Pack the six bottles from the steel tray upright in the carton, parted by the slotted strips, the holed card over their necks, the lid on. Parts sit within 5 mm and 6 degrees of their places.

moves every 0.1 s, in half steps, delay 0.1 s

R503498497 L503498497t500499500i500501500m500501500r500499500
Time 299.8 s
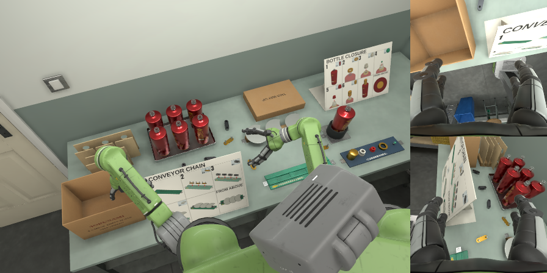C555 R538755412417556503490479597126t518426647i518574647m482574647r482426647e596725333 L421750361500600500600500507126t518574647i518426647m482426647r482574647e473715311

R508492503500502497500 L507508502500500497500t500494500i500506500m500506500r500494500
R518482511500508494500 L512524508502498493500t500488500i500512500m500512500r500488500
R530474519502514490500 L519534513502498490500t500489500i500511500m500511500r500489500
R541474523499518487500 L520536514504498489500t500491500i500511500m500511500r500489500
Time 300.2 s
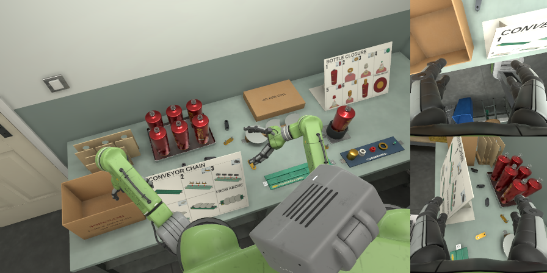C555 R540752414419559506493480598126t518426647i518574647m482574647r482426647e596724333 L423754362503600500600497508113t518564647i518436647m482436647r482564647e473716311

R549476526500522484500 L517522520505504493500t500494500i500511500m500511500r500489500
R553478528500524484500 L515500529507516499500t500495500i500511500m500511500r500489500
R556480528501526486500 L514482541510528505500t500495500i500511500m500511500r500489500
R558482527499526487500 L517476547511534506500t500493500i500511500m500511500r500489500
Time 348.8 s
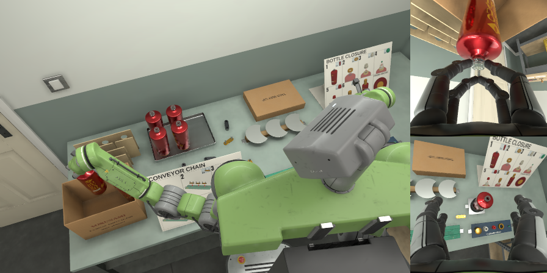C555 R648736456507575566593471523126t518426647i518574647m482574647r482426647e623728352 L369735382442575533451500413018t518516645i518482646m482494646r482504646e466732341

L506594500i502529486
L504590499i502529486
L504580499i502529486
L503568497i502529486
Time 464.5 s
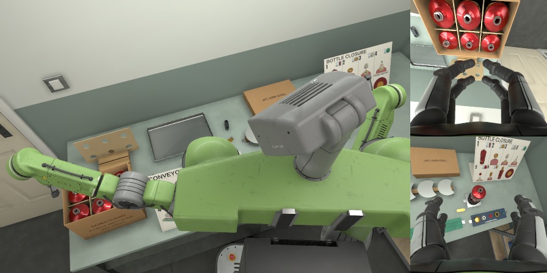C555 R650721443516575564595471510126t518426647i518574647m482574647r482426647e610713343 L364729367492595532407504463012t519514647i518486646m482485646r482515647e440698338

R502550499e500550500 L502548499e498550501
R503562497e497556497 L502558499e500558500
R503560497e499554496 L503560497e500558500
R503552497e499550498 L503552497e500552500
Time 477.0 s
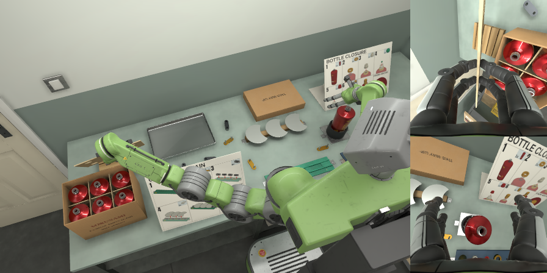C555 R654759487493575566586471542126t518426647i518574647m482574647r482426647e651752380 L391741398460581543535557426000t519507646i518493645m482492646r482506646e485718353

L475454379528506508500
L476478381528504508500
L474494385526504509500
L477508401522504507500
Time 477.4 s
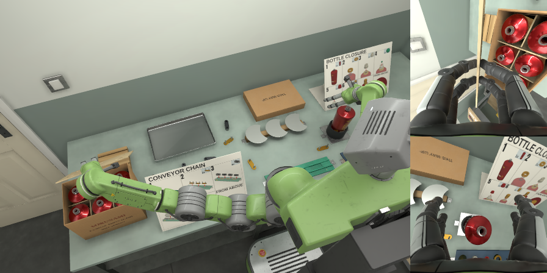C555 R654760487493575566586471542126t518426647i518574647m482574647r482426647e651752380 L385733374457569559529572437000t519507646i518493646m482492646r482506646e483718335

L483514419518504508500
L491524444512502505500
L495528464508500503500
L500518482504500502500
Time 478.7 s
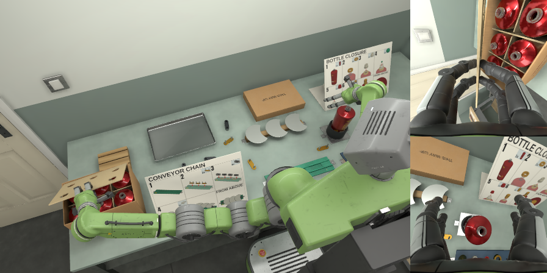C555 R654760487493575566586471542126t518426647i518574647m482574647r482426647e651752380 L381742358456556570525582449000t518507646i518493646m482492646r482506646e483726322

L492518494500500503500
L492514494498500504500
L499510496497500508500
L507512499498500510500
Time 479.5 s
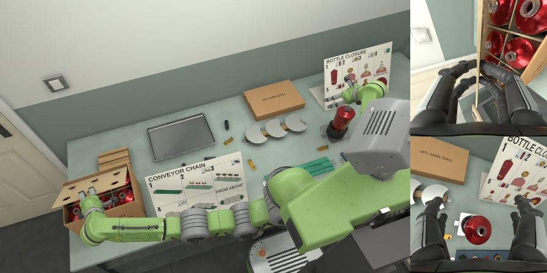C555 R654760487493575566586471542126t518426647i518574647m482574647r482426647e651752380 L380751357452552570520585450000t518507646i518493646m482492646r482506646e486734322

L511534482521500509500
L511532482521500509500
L509530486519500507500
L506530492515500505500
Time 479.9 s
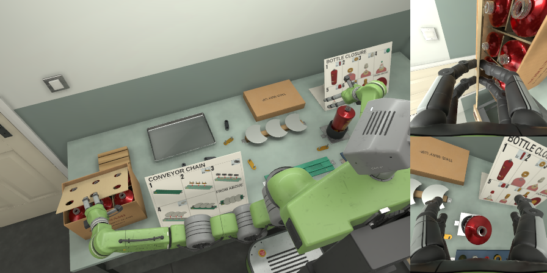C555 R654759487493575566586471542126t518426647i518574647m482574647r482426647e651752380 L382757355450540576515591462000t518507646i518493646m482492646r482506646e489742319

L505528493511500504500
L505526493508500503500
L503514495505500503500
L503504497
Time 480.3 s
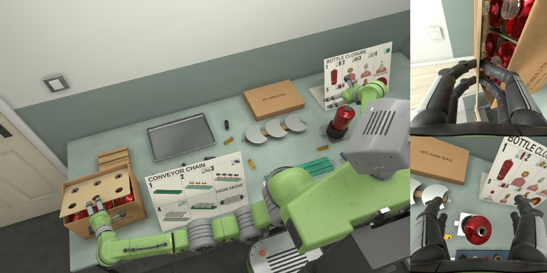C555 R654760487493575566586471542126t518426647i518574647m482574647r482426647e651752381 L382763353448532580513595470000t518507646i518493646m482492646r482506646e491746318

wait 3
Lt500485492i500515493m500519491r500481490
Lt500495497i500505498m500507497r500493497
Lt500501500i500499500m500499500r500501500
Lt500501500i500499500m500499500r500501500
Lt500501500i500498500m500498500r500501500
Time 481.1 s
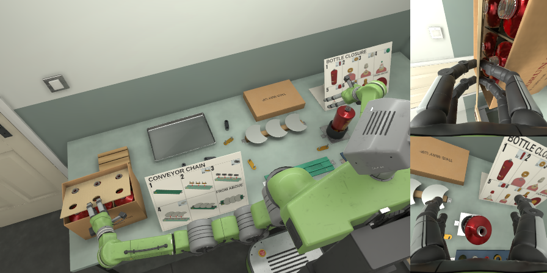C555 R654760487493575566586471542126t518426647i518574647m482574647r482426647e651752381 L382764353448531580512595471001t518508646i518492646m482491646r482507647e491747318

Lt500502500i500498500m500498500r500501500
Lt500505500i500495500m500495500r500507500
Lt500505500i500495500m500495500
Lm500497500
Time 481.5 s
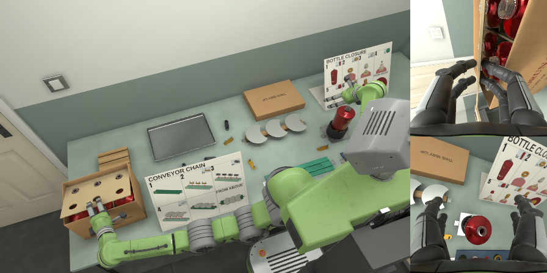C555 R654760487493575566586471542126t518426647i518574647m482574647r482426647e651752381 L382764353448531580512595471009t518513646i518488646m482487646r482512647e491747318

hold
hold
L503498497492500497500
L503500497482500494500
L503500497474500491500
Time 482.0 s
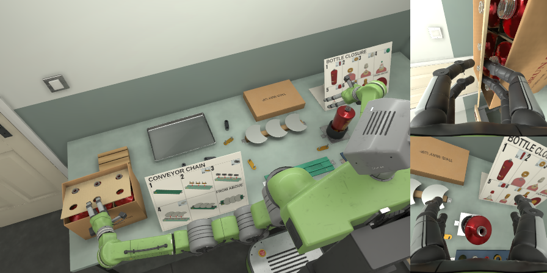C555 R654760487493575566586471542126t518426647i518574647m482574647r482426647e651752381 L382764353449533579513594470014t518515647i518485646m482485646r482515647e491747318

L505502496468500488500
L503500495470500489500
L503500495475500490500
L507498486485500495500
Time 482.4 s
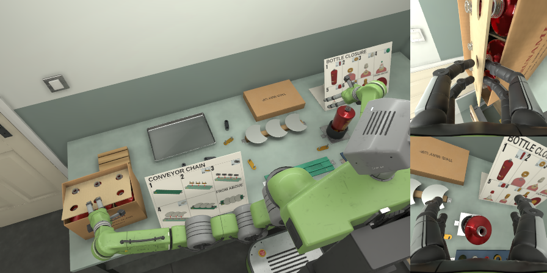C555 R654760487493575566586471542126t518426647i518574647m482574647r482426647e651752381 L383766352452551571519585451014t518515646i518485646m482485646r482515647e489742320

L510494475493500498500
L518490466
L522474465
L531456468
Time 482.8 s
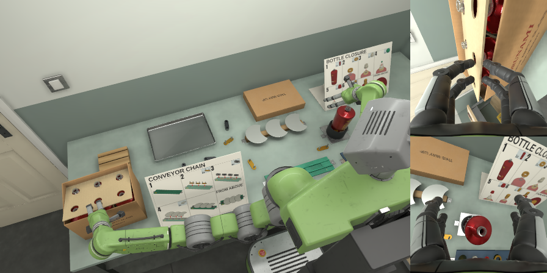C555 R654760487493575566586471542126t518426647i518574647m482574647r482426647e651752380 L384765348453557567521581445014t518515646i518485646m482485646r482515647e489741319

L533440471
L531440478
L525450483
L515472490
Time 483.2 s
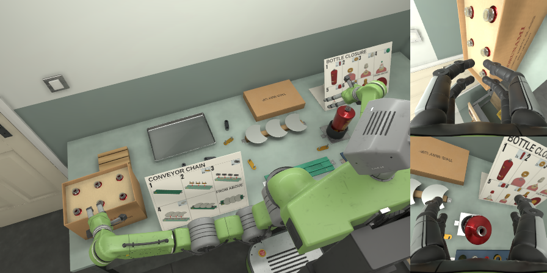C555 R654760487493575566586471542126t518426647i518574647m482574647r482426647e651752381 L390755342453557567521581445014t518515646i518485646m482485646r482515647e493739316

hold
hold
hold
hold
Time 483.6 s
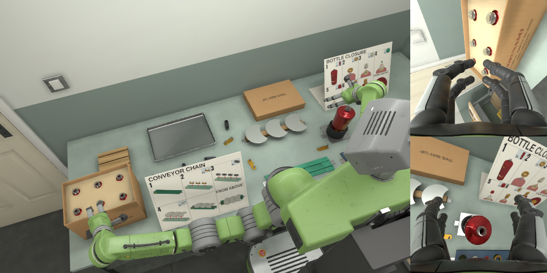C555 R654760487493575566586471542126t518426647i518574647m482574647r482426647e651752381 L392752341453557567521581445014t518515646i518485646m482485646r482515647e493738316

L504496499
hold
hold
R500500500500496497500 L512480508500502500500t500503500i500497500m500497500r500503499
R498500504500492494500e499504508 L523462520500504503500t500509500i500491500m500492500r500508499
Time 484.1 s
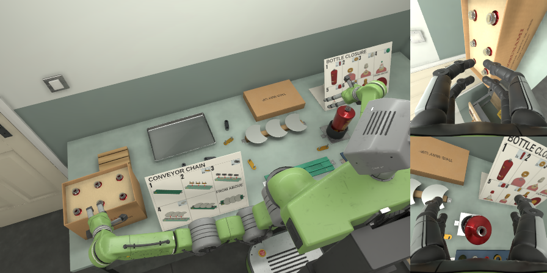C555 R654760487493575566586471542126t518426647i518574647m482574647r482426647e651752381 L392752341453557567521581445014t518515646i518485646m482485646r482515647e493738316

R495500510501486492500 L540438537498510507500t500514500i500486500m500486500r500514500
R492500515501478489500 L556426552498514507500t500516500i500483500m500483500r500517500
R487498519501472483500 L573428569497518508500t500517500i500482500m500482500r500518500
R486500520501468480500 L584448581496520511500t500517500i500482500m500482500r500518500
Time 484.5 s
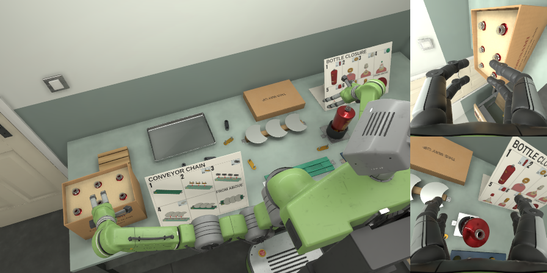C555 R653759489492575565581467548126t518426647i518574647m482574647r482426647e651752383 L397743347454557569516581444036t518527647i518475646m482475646r482525646e496737319

R484500522503464479500 L589472587496522511500t500517500i500482500m500482500r500518500
R483500523503462479500 L591490590496524511500t500517500i500482500m500482500r500518500
R481498521504462478500 L593498592496524511500t500517500i500482500m500482500r500518500
R481498521506464479500 L594498590498524513500t500514500i500482500m500482500r500518500
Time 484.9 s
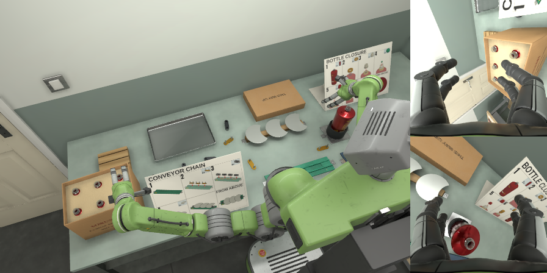C555 R649760494487576563559455567126t518426647i518574647m482574647r482426647e651752389 L417734366460555573501580440086t518551647i518450647m482450647r482550647e506742326

R483498523506464479500 L594498590498526513500t500515501i500482500m500482500r500518500
R484498524504464480500 L594498590496526511500t500509501
R483498523506464479500 L591498590496524511500t500507500
R483498523506464479500 L591500590496524511500t500504499
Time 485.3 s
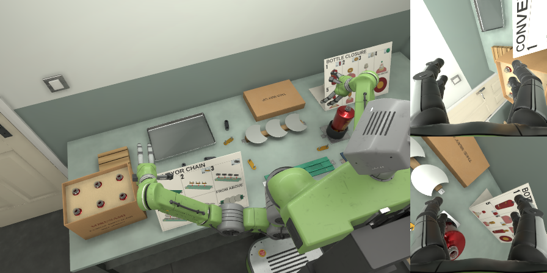C555 R644760499482577562531445577126t518426647i518574647m482574647r482426647e651751394 L436734385467554577483577439126t518571648i518427647m482427647r482573647e517748333

R481498521507462481500 L591500590496524511500t500502499
R481498521507462481500 L593498592496524511500
R484500522507464481500 L591498590496524511500
R483498523509464479500 L593498589498524513500
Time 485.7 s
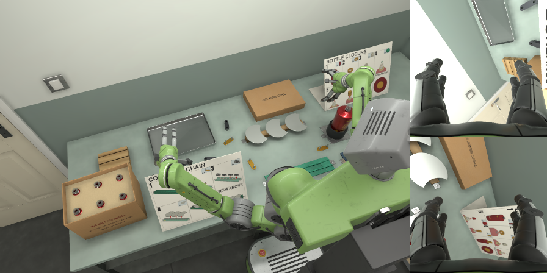C555 R641760503478577560505440580126t518426647i518574647m482574647r482426647e651749400 L452734402474554580469574440126t518574647i518426647m482426647r482574647e525752338

R483498523510464481500 L593498589496524514500
R481498521510462481500 L591498590495524512500
R481498521508462482500 L591498590496524511500
R480498523510464481500 L590498589496522511500
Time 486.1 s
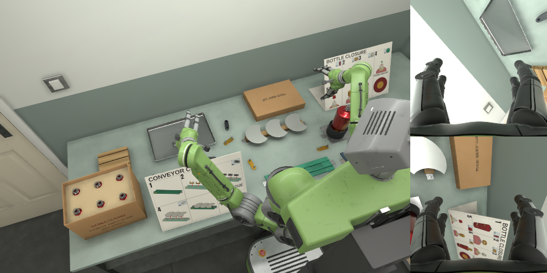C555 R636760509473577557472437572126t518426647i518574647m482574647r482426647e651748406 L474734423483555582451568445126t518574647i518426647m482426647r482574647e531754344

R481498521510464481500 L590498589496522511500
R481498521511464482500 L590498589498522513500
R481498521511464482500 L592498587498524513500
R481498521511464482500 L592498587498522513500
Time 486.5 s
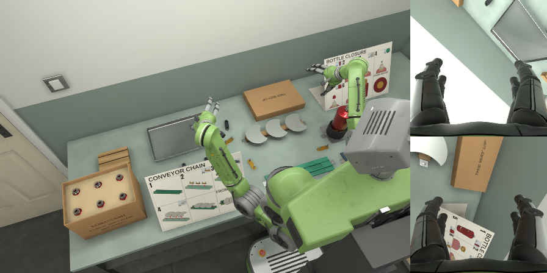C555 R632760514468578555445438556126t518426647i518574647m482574647r482426647e650746411 L493734442491556582438561451126t518574647i518426647m482426647r482574647e535754352

R481496521512462484500 L590496589496522511500
R481498521512462484500 L590500589496522511500
R480498523514464483500 L590506589498522513500
R480498523514464483500 L590520589498522513500
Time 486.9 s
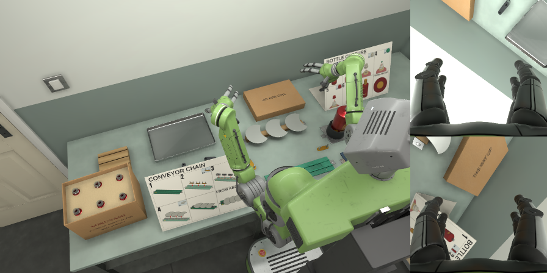C555 R628760519464577552425443534126t518426647i518574647m482574647r482426647e650744417 L512734461499558581426554461126t518574647i518426647m482426647r482574647e538752362

R481498521514464483500 L589542590498522513500
R481498521515464484500 L589568590496522511500
R481512521514464485500 L589596587496522511500
R479528521514462485500 L589616587498522513500
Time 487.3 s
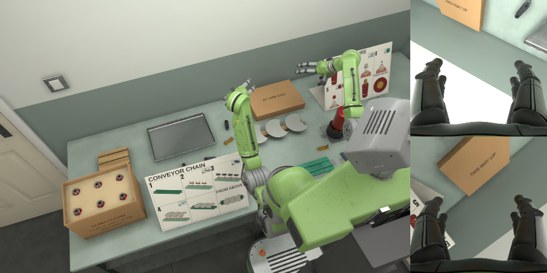C555 R624760525460577549413451507126t518426647i518574647m482574647r482426647e649742422 L531742480506561579416546472126t518574647i518426647m482426647r482574647e543752372

R479554521515462484500 L587628588498522513500
R480578523517464486500 L589630590498522513500
R481604521517466486500 L586632587499520511500
R483614520517468486500 L581628581499520511500
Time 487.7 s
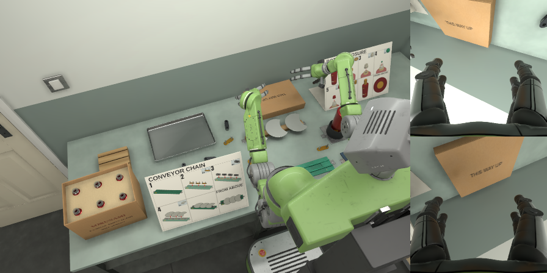C555 R619771530455577545411461478126t518426647i518574647m482574647r482426647e648743427 L550768499513564575408537485126t518574647i518426647m482426647r482574647e550756381

R486610515514472488500 L566618567498516510500
R489594509512478492500 L550598552499512508500
R493568504509486495500 L532572531501508504500
R496542501505494496500 L515544514501504502500
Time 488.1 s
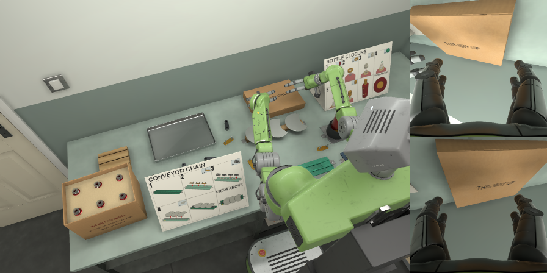C555 R616793534452577543415471456126t518426647i518574647m482574647r482426647e648748429 L565792515518567572405530495126t518574647i518426647m482426647r482574647e555755391

R497518497503498497500 L503520503
hold
R499498496 L497500497500500500500
hold
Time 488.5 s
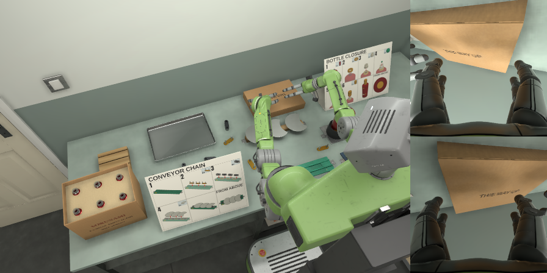C555 R615799534452577543416474452126t518426647i518574647m482574647r482426647e647749430 L568798517518567572404529497126t518574647i518426647m482426647r482574647e556754394

hold
hold
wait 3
Re500506503 L496498495e498494504
R499496496 L495498494
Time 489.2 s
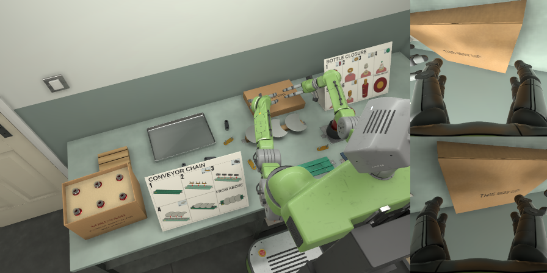C555 R615799534452577543416474453126t518426647i518574647m482574647r482426647e647749430 L568798517518567572404529497126t518574647i518426647m482426647r482574647e556754394

hold
hold
hold
hold
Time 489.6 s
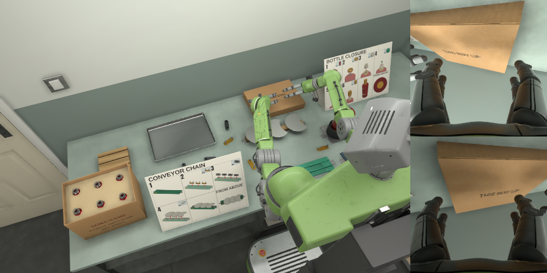C555 R615799534452577543416474453126t518426647i518574647m482574647r482426647e647750429 L567798517518567572404529497126t518574647i518426647m482426647r482574647e555754394

R497520497 L499522498
R497544497 L497546500
R496558495 L499560498
R496552495 L502552499
R491536492 L507538499
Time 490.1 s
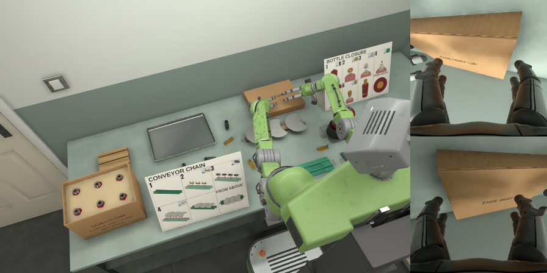C555 R615807534452577543416474453126t518426647i518574647m482574647r482426647e647751430 L567806517518567572404529497126t518574647i518426647m482426647r482574647e555754395

R485520492 L513520499
R481506490 L516508500
R482500489 L516502500
L511496501
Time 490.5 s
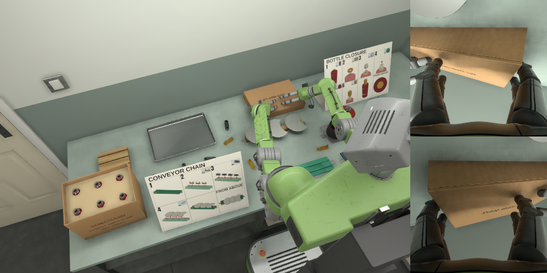C555 R613813534452577543416474453126t518426647i518574647m482574647r482426647e646752430 L569812518518567572404529497126t518574647i518426647m482426647r482574647e556754396

R493496495
Rr500504502 Lt500496501r500496501
Rt500504502 Lt500495502
R496494495r500505502 L502494496r500495502
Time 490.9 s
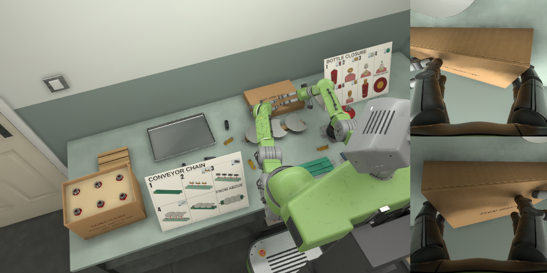C555 R612813533453577543416474453126t518423645i518574647m482574647r482423645e645753429 L571813518518567572404529497126t518577645i518426647m482426647r482577645e557753397

R496484495t500506502i500496501m500496501r500508502 L502482496t500494502r500494502
R496466493r500507503 L503466495t500494502
R497440481i500497501m500497501 L504438486t500493503r500493503e500510482
R498418467 L505416469e501522467
